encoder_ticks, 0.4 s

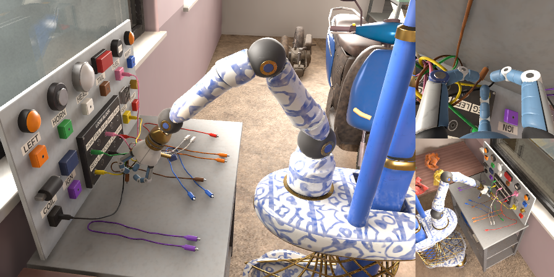R joints -32 30 -28 109 23 12 -95, 629 66 45, 56 -4 -83, 9 100 1, 23, tips 0 -19 132, 17 10 132, -17 10 132. Torso joints 420. Base. Camera 264 972 742, 11 -85 -51, -99 -13 1
1682,2388,1734,3290,2313,2180,971,23,0,-19,132,17,10,132,-17,10,132,420,0,0,2048

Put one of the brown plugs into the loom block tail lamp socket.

1721,2400,1760,3262,2314,2190,953,23,0,-19,132,17,10,132,-18,10,133,420,0,0,2048
